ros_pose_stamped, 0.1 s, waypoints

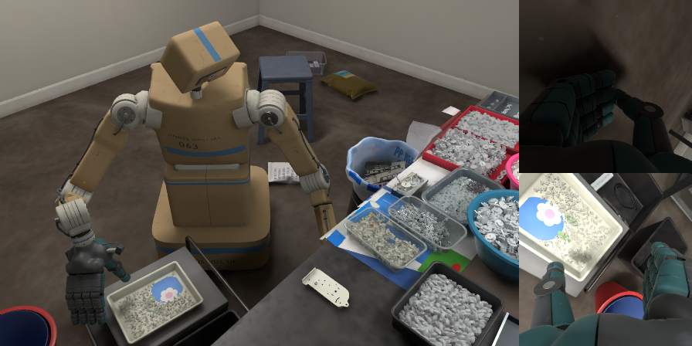R 647 -252 424, 34 22 -91, 93 -25 28, 156, tips 0 -96 181, 43 93 184, 14 93 184, -14 93 184, -43 93 184. L 554 492 29, 53 5 -85, 85 2 53, 0, tips 0 22 181, 43 5 172, 14 5 172, -14 5 172, -43 5 172. Camera 1357 188 1457, -78 1 -63, 1 100 0
right_pose: {position: {x: 0.6467, y: -0.2518, z: 0.4239}, orientation: {x: 0.764, y: 0.611, z: 0.206, w: 0.020}}
right_gripper: {position: 0.1564}
right_thumb: {thumb_x: 0.0000, thumb_y: -0.0959, thumb_z: 0.1806}
right_index: {index_x: 0.0427, index_y: 0.0930, index_z: 0.1836}
right_middle: {middle_x: 0.0142, middle_y: 0.0930, middle_z: 0.1836}
right_ring: {ring_x: -0.0142, ring_y: 0.0930, ring_z: 0.1836}
right_little: {little_x: -0.0427, little_y: 0.0930, little_z: 0.1836}
left_pose: {position: {x: 0.5537, y: 0.4920, z: 0.0295}, orientation: {x: 0.668, y: 0.691, z: 0.210, w: 0.178}}
left_gripper: {position: 0.0000}
left_thumb: {thumb_x: 0.0000, thumb_y: 0.0216, thumb_z: 0.1808}
left_index: {index_x: 0.0427, index_y: 0.0050, index_z: 0.1717}
left_middle: {middle_x: 0.0142, middle_y: 0.0050, middle_z: 0.1717}
left_ring: {ring_x: -0.0142, ring_y: 0.0050, ring_z: 0.1717}
left_little: {little_x: -0.0427, little_y: 0.0050, little_z: 0.1717}

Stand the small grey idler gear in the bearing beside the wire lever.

right_pose: {position: {x: 0.6459, y: -0.2522, z: 0.4233}, orientation: {x: 0.765, y: 0.609, z: 0.207, w: 0.016}}
right_thumb: {thumb_x: 0.0000, thumb_y: -0.0958, thumb_z: 0.1806}
right_index: {index_x: 0.0427, index_y: 0.0928, index_z: 0.1837}
right_middle: {middle_x: 0.0142, middle_y: 0.0928, middle_z: 0.1837}
right_ring: {ring_x: -0.0142, ring_y: 0.0928, ring_z: 0.1837}
right_little: {little_x: -0.0427, little_y: 0.0928, little_z: 0.1837}
left_pose: {position: {x: 0.5514, y: 0.4889, z: 0.0366}, orientation: {x: 0.691, y: 0.671, z: 0.211, w: 0.166}}
left_gripper: {position: 0.0002}
left_thumb: {thumb_x: 0.0000, thumb_y: 0.0191, thumb_z: 0.1800}
left_index: {index_x: 0.0427, index_y: 0.0047, index_z: 0.1719}
left_middle: {middle_x: 0.0142, middle_y: 0.0047, middle_z: 0.1719}
left_ring: {ring_x: -0.0142, ring_y: 0.0047, ring_z: 0.1719}
left_little: {little_x: -0.0427, little_y: 0.0047, little_z: 0.1719}
